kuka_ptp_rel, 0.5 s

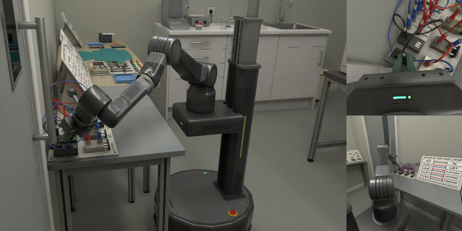R joints -47 72 32 -40 86 109, 687 393 74, 38 -53 -76, -81 -58 0, 11. Torso joints 364. Base. Camera 650 1490 590, -27 -89 -38, -96 28 4

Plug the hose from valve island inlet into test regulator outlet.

PTP_REL {A1 -0.63, A2 -0.05, A3 -1.41, A4 0.17, A5 1.53, A6 -0.47}
GRIP(23.5)
